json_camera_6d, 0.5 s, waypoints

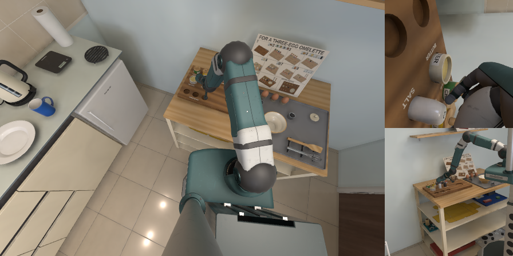R 86 -335 1000, 42 -25 87, -80 -55 23, 29, tips 15 16 124, 15 76 125, 7 44 69. Base. Camera 1727, 0 -39 -92
{"arm": {"position": [0.086, -0.335, 1.000], "rotation": [-0.421, 0.797, 0.432, -0.804, -0.549, 0.230], "gripper": 0.029, "thumb": [0.015, 0.016, 0.124], "index": [0.015, 0.076, 0.125], "middle": [0.007, 0.044, 0.069]}, "base": [0.000, 0.000, 0.000]}

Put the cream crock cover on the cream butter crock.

{"arm": {"position": [0.168, -0.326, 0.947], "rotation": [-0.586, 0.708, 0.395, -0.673, -0.696, 0.250], "gripper": 0.028, "thumb": [0.015, 0.016, 0.124], "index": [0.015, 0.076, 0.125], "middle": [0.006, 0.044, 0.074]}, "base": [0.000, 0.000, 0.000]}
